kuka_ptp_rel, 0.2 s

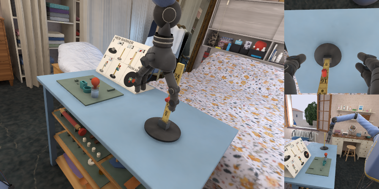R joints 126 36 -124 105 -68 19 49, 795 -220 178, 12 3 -99, -29 96 0, 134, tips 0 -79 176, 15 78 178, -15 77 178. Torso joints 502. Base. Camera 488 -648 422, 46 78 -43, 89 -43 18

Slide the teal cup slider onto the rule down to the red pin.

PTP_REL {A1 2.98, A2 0.57, A3 -0.01, A4 2.50, A5 -0.13, A6 2.05, A7 -3.89}
GRIP(117.0)
SET_thumb({thumb_x 0.0, thumb_y 4.4, thumb_z 0.1})
SET_index({index_x 0.0, index_y -9.2, index_z 0.3})
SET_middle({middle_x 0.0, middle_y -9.7, middle_z 0.2})
SET_torso({t1 -1.4})
